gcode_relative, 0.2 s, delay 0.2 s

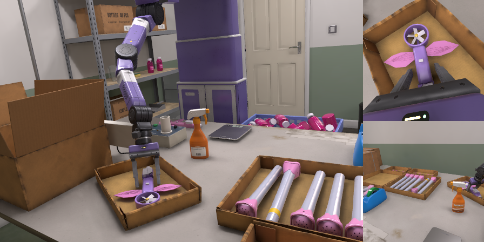R 896 371 23, 36 30 -88, 64 -77 0, 68. Camera 1627 1078 525, -78 -56 -27, -56 82 -10

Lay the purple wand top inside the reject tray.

G91 G1 X0.2 Y0.2 Z7.3 A-0.1 B0.1 C0.0 S68.3
